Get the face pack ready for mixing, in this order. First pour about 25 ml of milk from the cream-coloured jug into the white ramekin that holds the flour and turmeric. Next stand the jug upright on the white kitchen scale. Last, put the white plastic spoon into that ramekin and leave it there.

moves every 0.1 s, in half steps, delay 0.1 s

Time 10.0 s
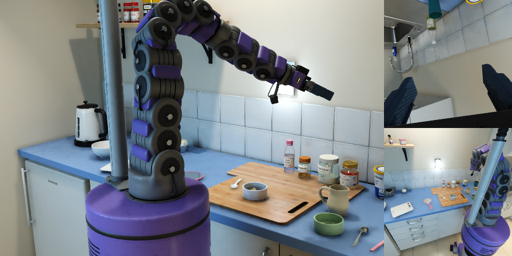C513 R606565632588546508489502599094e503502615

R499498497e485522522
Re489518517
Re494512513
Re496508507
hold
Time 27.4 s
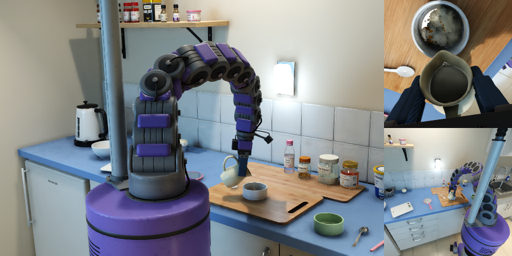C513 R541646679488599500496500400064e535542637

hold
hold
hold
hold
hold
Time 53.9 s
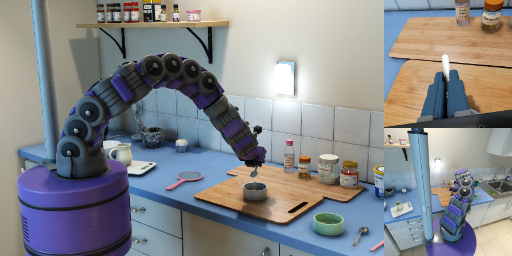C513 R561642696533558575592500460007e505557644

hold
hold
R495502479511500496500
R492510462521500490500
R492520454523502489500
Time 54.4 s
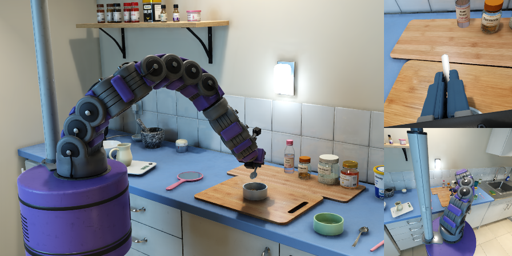C513 R560643693534553577591500459007e506558642

R494530459522502491500
R495538473516500495500
R496540489
R496530498
R498516499501500498500
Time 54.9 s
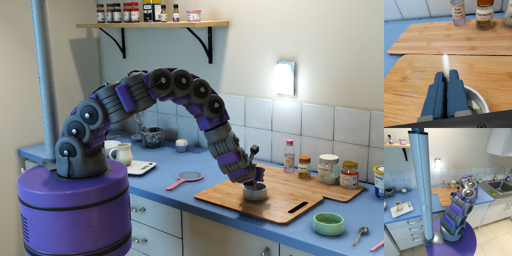C513 R559653686537540584591501459007e510573630

R497506501
R496500503500500500517
hold
R497498501
hold
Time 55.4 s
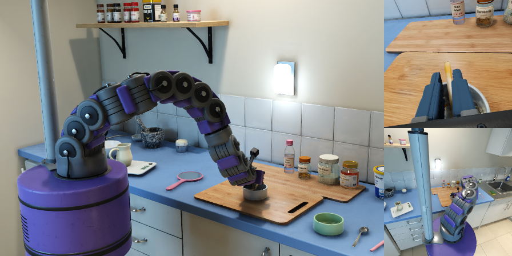C513 R559655686538540584591500459020e511576629

hold
hold
hold
hold
hold
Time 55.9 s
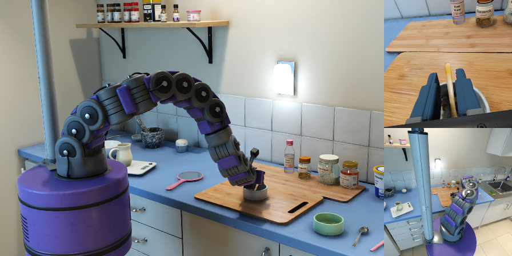C513 R559655686538540584591500459024e511576629

hold
R496476498500500500504
R496454496498500499517
R493434492496500500500
R491424487493500501517
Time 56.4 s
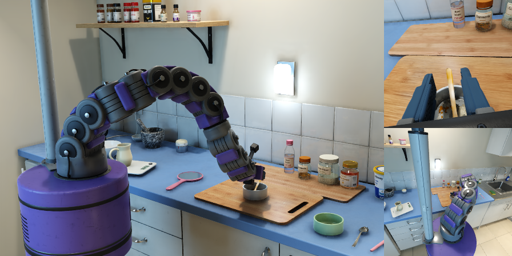C513 R559649685538541583591500459041e510571631

R484424474487498505500
R482424464482498509517
R480426459479500510500
R478434458479500510517
R481446466483500507500
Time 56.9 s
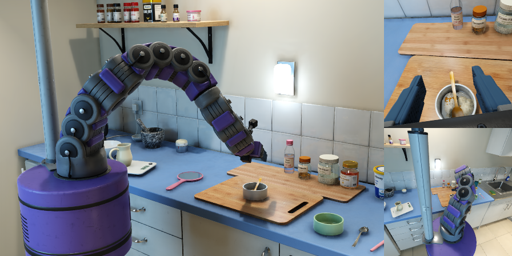C513 R555628677535554576591500459071e500548636

R488456474487500505500
R492476485492500503500e496468494
Re504486493
hold
hold
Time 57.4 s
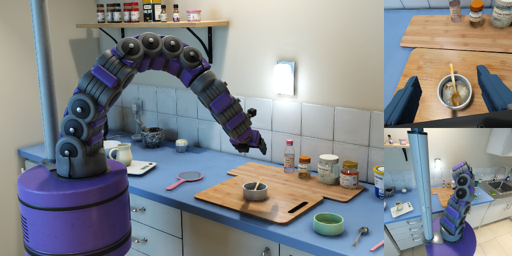C513 R553622672533562572591499459080e495537636

hold
hold
R498494499
R500494500
hold
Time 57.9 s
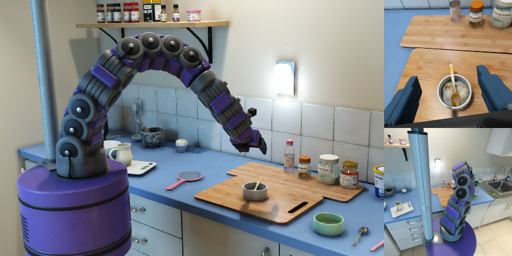C513 R553621672533562572591499459080e495537636

hold
hold
hold
hold
hold
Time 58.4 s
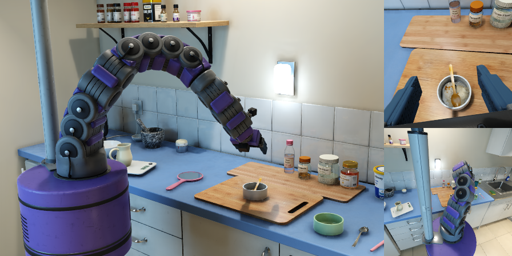C513 R553621672533562572591499459080e495537636

hold
hold
hold
hold
hold
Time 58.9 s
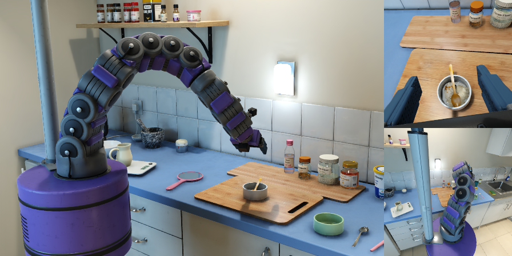C513 R553621672533562572591499459080e495537636

hold
hold
hold
hold
hold
